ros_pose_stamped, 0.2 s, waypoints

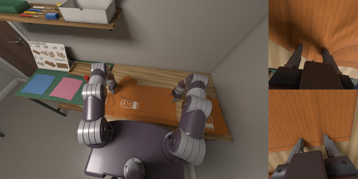R 514 -313 815, 0 0 -100, 100 -1 0, 61. L 511 295 815, 0 0 -100, -100 1 0, 61. Base. Camera 11 10 1687, 53 8 -85, 15 -99 0
right_pose: {position: {x: 0.5143, y: -0.3127, z: 0.8147}, orientation: {x: -0.710, y: -0.704, z: -0.001, w: 0.002}}
right_gripper: {position: 0.0606}
left_pose: {position: {x: 0.5108, y: 0.2949, z: 0.8145}, orientation: {x: 0.704, y: -0.710, z: 0.000, w: 0.000}}
left_gripper: {position: 0.0608}
base: {forward: 0.0000, left: 0.0000, turn_left: 0.000}

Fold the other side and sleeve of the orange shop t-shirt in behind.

right_pose: {position: {x: 0.5140, y: -0.3123, z: 0.8128}, orientation: {x: -0.710, y: -0.704, z: 0.000, w: 0.004}}
right_gripper: {position: 0.0604}
left_pose: {position: {x: 0.5105, y: 0.2948, z: 0.8120}, orientation: {x: 0.704, y: -0.710, z: 0.000, w: 0.001}}
left_gripper: {position: 0.0606}
base: {forward: -0.0002, left: -0.0003, turn_left: 0.000}
